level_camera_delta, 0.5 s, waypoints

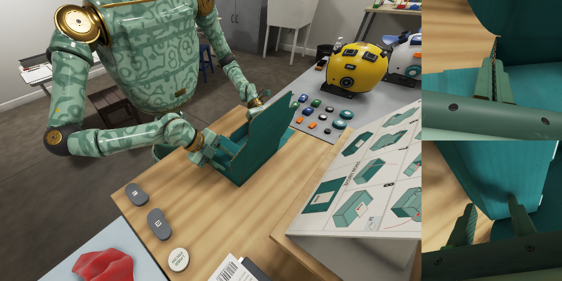R 13 496 418, 68 73 2, 59 -57 57, 43. L 207 527 580, 36 37 -86, -92 -2 -39, 2. Base. Camera 591, -5 69 72, 100 7 0

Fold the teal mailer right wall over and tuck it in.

R513533513466499535501 L501508501500499499498 B500500500
